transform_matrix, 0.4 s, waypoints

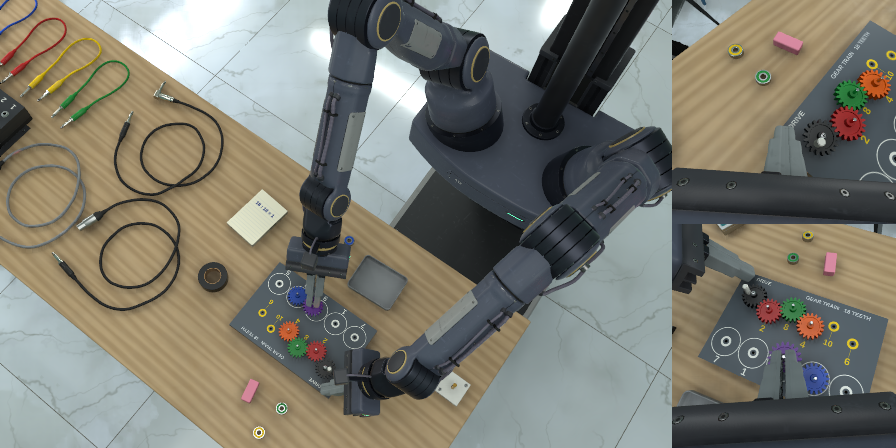R 576 -168 77, 52 25 -81, 44 -90 0, 3. L 691 -52 34, 34 -51 -79, -83 -56 0, 0. Base. Camera 876 71 1338, -33 -21 -92, -57 82 1
right matrix: 0.730 0.439 0.524 0.576 0.358 -0.899 0.254 -0.168 0.582 0.002 -0.813 0.077; gripper: 0.003
left matrix: 0.441 -0.832 0.337 0.691 -0.658 -0.555 -0.509 -0.052 0.610 0.002 -0.792 0.034; gripper: 0.000
base: 0.000 0.000 0.000

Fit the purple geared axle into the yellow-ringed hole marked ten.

right matrix: 0.727 0.444 0.523 0.638 0.364 -0.896 0.255 -0.204 0.582 0.005 -0.813 0.087; gripper: 0.000
left matrix: 0.437 -0.835 0.334 0.691 -0.663 -0.550 -0.508 -0.051 0.608 0.001 -0.794 0.029
